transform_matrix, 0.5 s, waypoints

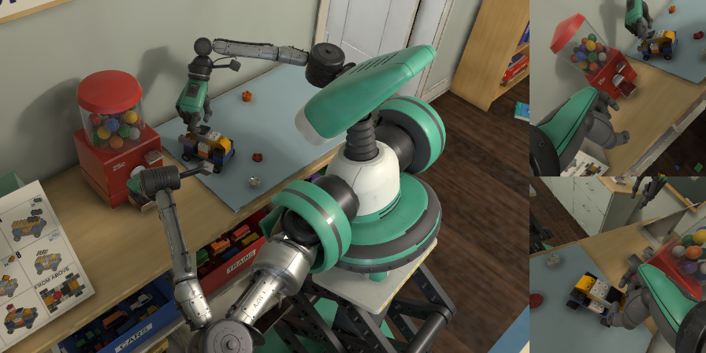R 564 29 116, -11 -11 -99, -30 95 -7, 17, tips 17 24 106, 17 69 108, 7 43 69, -10 41 61, -22 40 55. L 394 334 178, 0 -1 -100, -93 38 0, 29, tips 15 -17 124, 15 -77 125, 6 -44 74, -10 -41 66, -22 -39 60. Base. Camera -280 829 1140, 42 -55 -72, -75 -66 6
right matrix: -0.947 -0.301 -0.109 0.564 -0.290 0.951 -0.108 0.029 0.136 -0.071 -0.988 0.116; gripper: 0.017; thumb: 0.017 0.024 0.106; index: 0.017 0.069 0.108; middle: 0.007 0.043 0.069; ring: -0.010 0.041 0.061; little: -0.022 0.040 0.055
left matrix: -0.379 -0.925 0.000 0.394 -0.925 0.379 -0.005 0.334 0.005 -0.002 -1.000 0.178; gripper: 0.029; thumb: 0.015 -0.017 0.124; index: 0.015 -0.077 0.125; middle: 0.006 -0.044 0.074; ring: -0.010 -0.041 0.066; little: -0.022 -0.039 0.060
base: 0.000 0.000 0.000

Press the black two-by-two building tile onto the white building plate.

right matrix: -0.966 -0.259 -0.002 0.564 -0.259 0.966 0.001 0.027 0.002 0.001 -1.000 0.114; gripper: 0.007; thumb: 0.018 0.030 0.106; index: 0.018 0.059 0.108; middle: 0.006 0.043 0.074; ring: -0.010 0.040 0.066; little: -0.021 0.039 0.060
left matrix: -0.379 -0.925 0.000 0.393 -0.925 0.379 -0.005 0.334 0.005 -0.002 -1.000 0.178; middle: 0.007 -0.043 0.074; little: -0.021 -0.040 0.059
base: 0.000 0.000 0.001
